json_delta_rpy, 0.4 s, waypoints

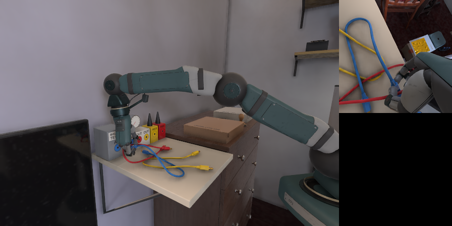R 606 -256 52, -33 -52 -79, 24 76 -60, 2, tips 19 35 107, 19 58 109, 7 44 63. Base. Camera 586 352 298, -17 -97 -19, -98 17 0

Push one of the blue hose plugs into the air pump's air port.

{"arm": {"position": {"x": -0.2, "y": 0.7, "z": 0.9}, "rotation": {"roll": 0.5, "pitch": 0.7, "yaw": 0.3}, "grip": 0.00, "thumb": {"thumb_x": 1.6, "thumb_y": 17.1, "thumb_z": -10.4}, "index": {"index_x": 3.0, "index_y": -17.7, "index_z": -11.4}, "middle": {"middle_x": 0.0, "middle_y": 0.0, "middle_z": -0.1}}, "base": {"forward": 0.3, "left": 0.0, "turn_left": 0.0}}
